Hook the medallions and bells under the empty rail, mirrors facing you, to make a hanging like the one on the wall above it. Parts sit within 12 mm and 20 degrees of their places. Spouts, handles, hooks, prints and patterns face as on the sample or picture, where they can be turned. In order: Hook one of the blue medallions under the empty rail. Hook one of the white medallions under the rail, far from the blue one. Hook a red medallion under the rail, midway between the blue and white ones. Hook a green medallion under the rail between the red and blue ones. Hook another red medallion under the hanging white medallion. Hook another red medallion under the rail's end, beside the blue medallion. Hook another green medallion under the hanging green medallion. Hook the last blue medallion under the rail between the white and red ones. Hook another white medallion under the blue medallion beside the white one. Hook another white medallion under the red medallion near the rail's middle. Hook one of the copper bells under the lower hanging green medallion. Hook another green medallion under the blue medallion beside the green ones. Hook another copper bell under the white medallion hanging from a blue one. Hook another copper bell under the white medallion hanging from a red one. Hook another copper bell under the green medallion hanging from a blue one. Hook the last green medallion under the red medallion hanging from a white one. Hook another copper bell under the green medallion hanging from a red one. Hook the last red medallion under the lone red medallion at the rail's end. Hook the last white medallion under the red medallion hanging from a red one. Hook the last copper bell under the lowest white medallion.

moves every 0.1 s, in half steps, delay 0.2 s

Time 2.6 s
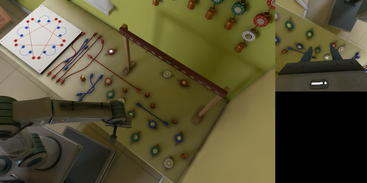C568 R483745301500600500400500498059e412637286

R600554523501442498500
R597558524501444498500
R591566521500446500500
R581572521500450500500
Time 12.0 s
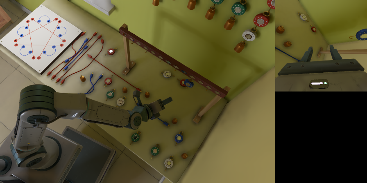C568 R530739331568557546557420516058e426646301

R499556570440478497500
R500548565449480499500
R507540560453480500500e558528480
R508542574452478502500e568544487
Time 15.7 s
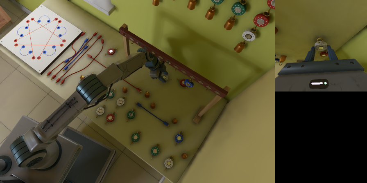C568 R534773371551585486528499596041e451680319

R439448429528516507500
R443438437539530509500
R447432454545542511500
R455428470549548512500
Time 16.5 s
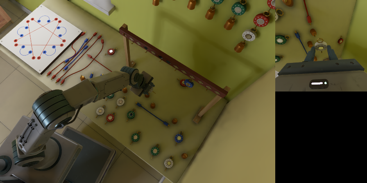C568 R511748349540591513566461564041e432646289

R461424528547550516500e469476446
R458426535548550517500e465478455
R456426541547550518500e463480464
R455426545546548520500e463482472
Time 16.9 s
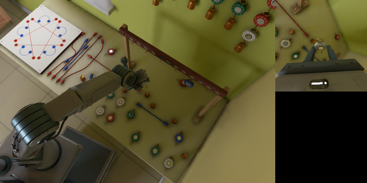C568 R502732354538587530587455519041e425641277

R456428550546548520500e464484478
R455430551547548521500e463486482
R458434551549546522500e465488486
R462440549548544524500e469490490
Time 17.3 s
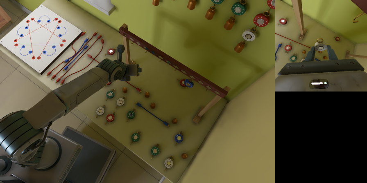C568 R493716363540580545591470472041e417637272

R472456537535534521500e481492495
R484474523521522515500e493496496
R494488511512510507500
hold
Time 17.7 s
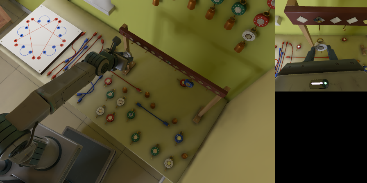C568 R485705372542571556582496442041e412635271

hold
hold
R509500508497500500500
R518500515496498502500e541514500
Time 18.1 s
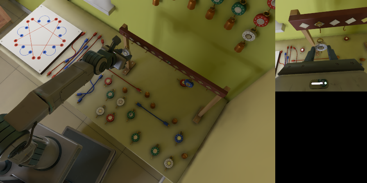C568 R485704373542570557580500440041e412635271

R523500519497498503500e547518500
R522502518502500501500e536514504
R515504520507500495500e519508508
R512508517510500490500e505502509
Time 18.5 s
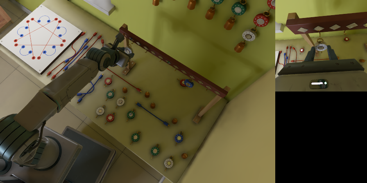C568 R489704376541572556581501441041e420638271

R510512513515500489500e493498512
R507514511516502487500e482494519
R505514509516502487500e474490525
R505512507515500489517e472490531
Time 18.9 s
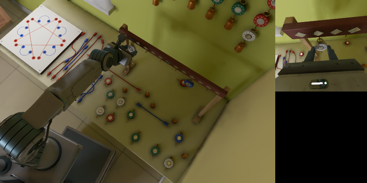C568 R491706379545564562581500441041e419638274

R503506503509500492500
hold
hold
R498498496
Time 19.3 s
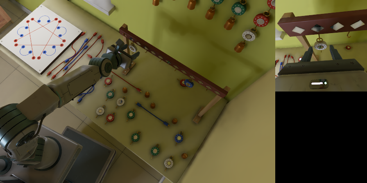C568 R492708381550555567580500441058e415637279

R487494481
R475494464499500502500
R481510451489506504503
R499532448477512509500
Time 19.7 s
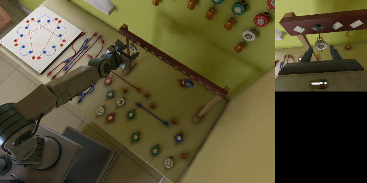C568 R490707378550555567580500440058e412636275

R519556448469520513500
R538572445469530516500
R549582447475542518500
R560588446483554520500
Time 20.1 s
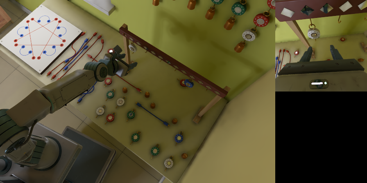C568 R491716367552569550573494432061e413636277

R571588449490562518500
R574586455494564513500
R577582463499560507500
R581580468503554503500
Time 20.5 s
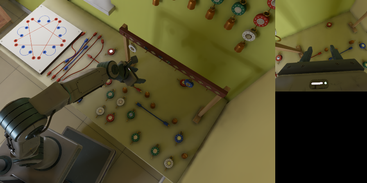C568 R505734356556581520541494409061e426643288

R587576476507542501500
R591570487510528500500
R595566501507514501500
R598560514
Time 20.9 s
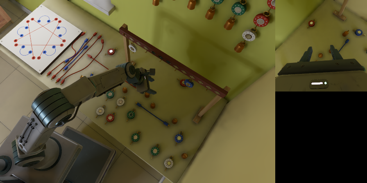C568 R520749350557582503509497400061e438652295

R598552532501500498500
R597544546
R591536563
R585528570
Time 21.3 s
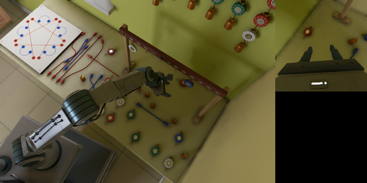C568 R544763354557582501502500400061e457674302

R567518563
R547510550
R525502529
hold
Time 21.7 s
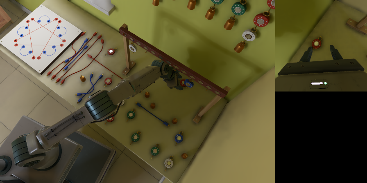C568 R560769367557582501502500400061e464696311

hold
hold
R507522501
R513542500
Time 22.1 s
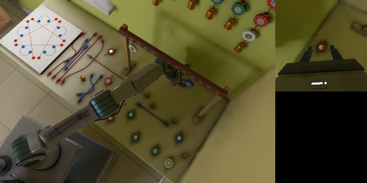C568 R562769370557582502503500400061e465698312

R516548500
R513536500
R508524499
R506514499500500500477
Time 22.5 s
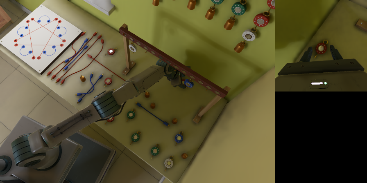C568 R564777370557582502503500400061e466706314

R503506500
hold
hold
R500500500
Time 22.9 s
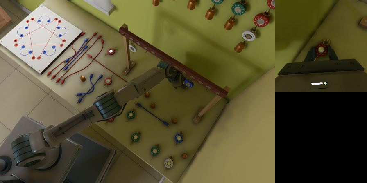C568 R565780370557582502503500400042e467708314

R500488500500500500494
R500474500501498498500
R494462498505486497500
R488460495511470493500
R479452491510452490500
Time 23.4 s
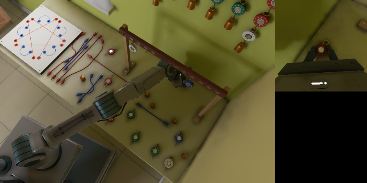C568 R565775370558581505507502400041e467703312

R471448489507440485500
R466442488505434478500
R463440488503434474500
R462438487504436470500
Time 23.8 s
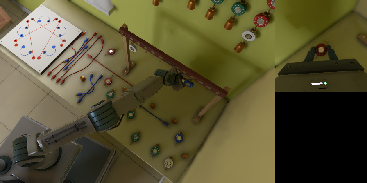C568 R559765367559574534546504411042e466685293

R462436484504438464500
R458434481506442458504
R456434481507444454504e487482406
R452432483508448452500e482476428
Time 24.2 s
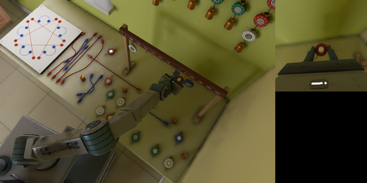C568 R551751363555557561579488440041e464676273

R453432479511454449500e475470446
R448430481514460449500e474474453
R449430476517464452500
R446426474521470455500
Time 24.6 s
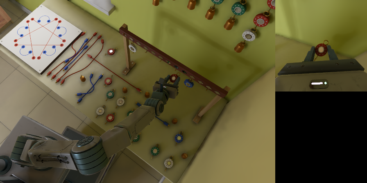C568 R540737359547533582586460467041e459670260

R444424474528474460500
R442420473533478470500
R438418472535482480500
R435414472531486487500
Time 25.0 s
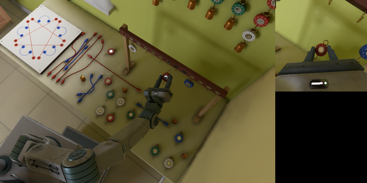C568 R528720353535505593578442474041e455667249

R437416476525488492500
R454434490e467472480
R475456505504498498500e478478495
R492478506
